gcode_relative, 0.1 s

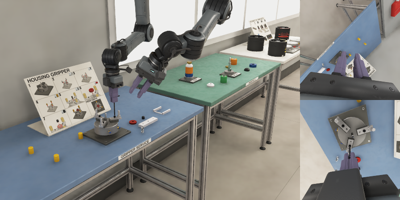R 350 -263 176, 0 0 -100, -45 -89 0, 4. L 650 -19 346, 5 -57 -82, 32 -77 55, 22. Base. Camera 1638 402 727, -87 -33 -36, -35 94 -1

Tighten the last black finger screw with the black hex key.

T1 G91 G1 X0.2 Y-0.8 Z-0.1 A0.2 B0.0 C12.4 S4.1
